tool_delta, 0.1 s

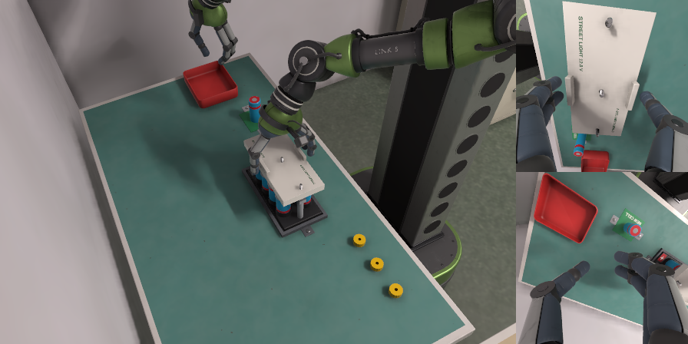R -144 653 932, 0 100 0, 87 0 -49, 35, tips 0 -26 145, 12 26 146, -12 26 146. L 8 730 652, 1 100 0, -90 1 -43, 112, tips 0 65 145, 12 -64 147, -12 -64 147. Base. Camera 1557, -4 76 64, 100 6 0

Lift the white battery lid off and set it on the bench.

R500500500500500500501t500500500i500500500m500500500 L500500503500500500501t500500500i500500499m500500500 B500500500
